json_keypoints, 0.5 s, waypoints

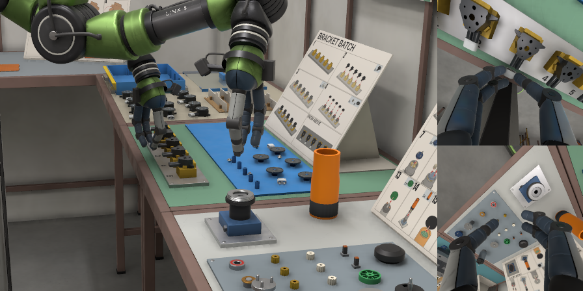R 333 -441 993, 0 0 -100, 55 84 0, 38, tips 0 -28 145, 12 27 147, -12 27 147. L 268 95 846, 1 7 -100, 37 -93 -6, 10, tips 0 15 145, 12 -15 147, -12 -9 145. Base. Camera 13 -1514 1311, 24 93 -28, 97 -25 2
{"right": {"points": [333.0, -440.8, 1113.3, 317.2, -465.1, 993.2, 349.0, -416.6, 993.3], "thumb": [0.0, -28.2, 145.5], "index": [11.5, 26.9, 146.6], "middle": [-11.5, 26.9, 146.6]}, "left": {"points": [267.1, 86.8, 965.6, 273.3, 81.5, 845.0, 262.2, 108.9, 846.8], "thumb": [0.0, 14.8, 145.4], "index": [11.5, -15.3, 147.0], "middle": [-11.5, -8.7, 144.6]}, "base": [0.0, 0.0, 0.000]}

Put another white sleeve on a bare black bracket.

{"right": {"points": [332.8, -440.9, 1113.3, 316.8, -465.4, 993.3, 348.9, -416.5, 993.3], "thumb": [0.0, -28.4, 145.5], "index": [11.5, 27.3, 146.7], "middle": [-11.5, 27.3, 146.7]}, "left": {"points": [269.2, 86.8, 965.6, 274.8, 85.1, 845.3, 267.1, 103.6, 846.4], "thumb": [0.0, 8.7, 143.4], "index": [11.5, -4.9, 143.1], "middle": [-11.5, -9.3, 144.5]}, "base": [0.1, 0.0, 0.000]}
